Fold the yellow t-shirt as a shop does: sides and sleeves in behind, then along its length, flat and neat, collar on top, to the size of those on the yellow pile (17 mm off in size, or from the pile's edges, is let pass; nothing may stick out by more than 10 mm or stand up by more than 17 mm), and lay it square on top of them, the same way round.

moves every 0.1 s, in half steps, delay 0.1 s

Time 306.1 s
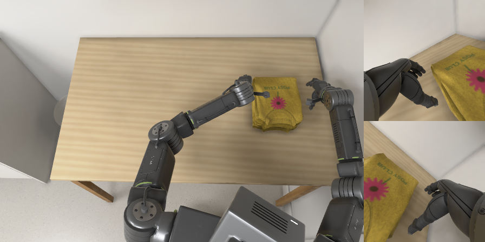C566 R619756386496600506507494600080t513489603i518590604m504590605r489590602l477588586e619721285 L560756393529596503500504400066t512500604i518422605m504422605r490421602l477420590e481722330

R503522489 L499522501
R501524493499498499500 L500524500
R499524496 L497528500
R497526497 L497528497
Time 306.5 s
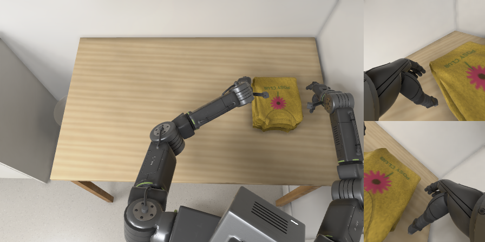C566 R619760385497600505506495600080t513489603i518590604m504590605r489590602l477588586e619722284 L561760394529596502500502400066t512500604i518422605m504422605r490421602l477420590e482724330

R497526497 L497530497
R497526497 L499530499
R499526496 L499530499
R500526497 L499530499
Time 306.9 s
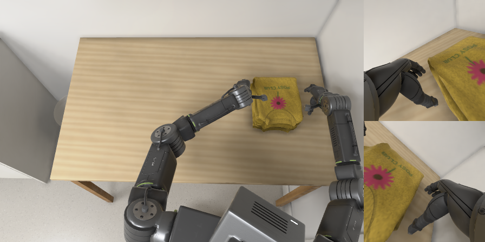C566 R619765385497600505505495600080t513489603i518590604m504590605r489590602l477588586e618724284 L561765394529596502500502400066t512500604i518422605m504422605r490421602l477420590e483725328

R499526499 L497528497
R497524497 L497526497
R497522497 L497524497
R497516497 L497520497
